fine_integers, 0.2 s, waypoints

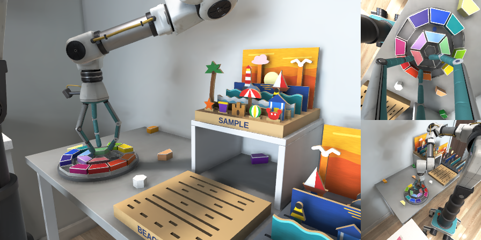R 350 -8 76, 4 -1 -100, 97 -24 4, 47, tips 0 -29 199, 29 16 200, -24 13 199. Base. Camera -278 -513 346, 91 35 -24, 35 -94 -2
34956,-847,7621,24504,19190,365,4671,0,-2880,19907,2851,1603,20021,-2428,1346,19861,0,0,0

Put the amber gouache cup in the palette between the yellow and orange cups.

46129,196,9938,13724,24903,1055,4937,0,-3173,19907,2759,1609,19921,-2676,1478,19906,9,-16,2
